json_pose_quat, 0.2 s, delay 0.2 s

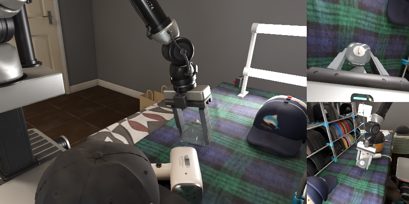R 515 335 53, 22 15 -96, 97 0 22, 72. Camera 767 -202 417, -57 72 -40, 78 62 2
{"arm": {"position": [0.515, 0.335, 0.053], "rotation": [0.027, 0.694, 0.708, 0.132], "gripper": 0.072}}

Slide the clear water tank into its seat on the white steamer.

{"arm": {"position": [0.497, 0.318, 0.056], "rotation": [0.198, 0.591, 0.782, -0.003], "gripper": 0.066}}
